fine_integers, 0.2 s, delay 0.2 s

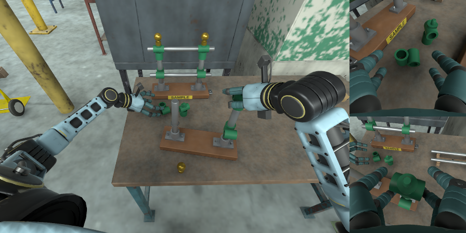R 545 2 280, 63 42 -65, 55 -83 0, 69, tips 19 -42 131, 19 42 131, -19 23 130, -19 -23 130. L 596 337 67, 66 -51 -54, -62 -79 0, 83, tips 18 50 131, 19 -50 131, -19 -50 131, -19 50 131. Base. Camera 126 33 609, 61 26 -75, 40 -92 0
54522,206,27953,-25372,-7653,-11655,6853,1858,-4236,13096,1857,4237,13131,-1857,2303,13043,-1857,-2287,13039,59613,33739,6746,23814,-8221,12966,8348,1817,4951,13107,1857,-5017,13102,-1857,-4962,13123,-1857,5035,13092,0,0,0

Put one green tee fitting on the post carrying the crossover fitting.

54471,104,27100,-25366,-7651,-11657,6809,1858,-4167,13092,1857,4217,13130,-1857,692,12558,-1857,-661,12541,59590,33724,6770,23816,-8224,12968,8347,1822,4970,13105,1857,-4966,13152,-1857,-4971,13108,-1857,5055,13145,-4,-8,0
